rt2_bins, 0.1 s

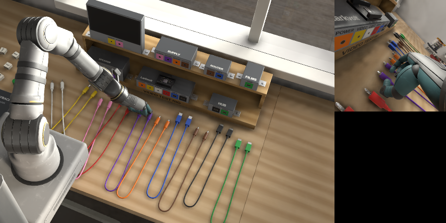R 426 -157 790, 10 -10 -99, 2 -99 11, 11, tips 14 23 90, 15 56 92, 5 37 62. Base. Camera -401 -547 2160, 53 19 -83, 39 -92 4

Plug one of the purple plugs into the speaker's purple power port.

0 128 128 127 128 128 128 222 128 128 128 128 128 128 128 128 128 128 128 128
